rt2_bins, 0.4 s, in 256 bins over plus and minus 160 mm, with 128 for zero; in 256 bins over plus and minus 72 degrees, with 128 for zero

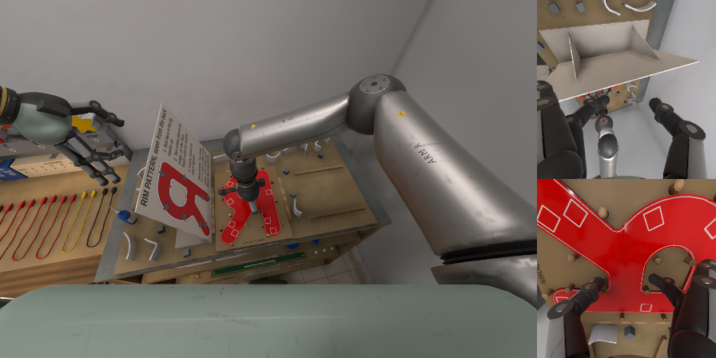R 451 67 52, 3 -2 -100, 95 32 3, 64, tips 0 -42 145, 23 99 133, 0 40 147, -23 101 130. L 449 360 374, 43 -37 -83, 90 13 41, 58, tips 0 43 145, 23 -101 131, 0 -32 147, -23 -103 129. Base. Head 0 55. Camera 127 2 672, 57 0 -82, 0 -100 0

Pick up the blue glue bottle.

0 128 129 134 128 128 128 124 128 128 128 128 128 128 128 128 128 128 128 128 128 129 128 128 128 128 158 128 127 128 128 128 128 128 128 127 128 128 128 128 128 128 128 128
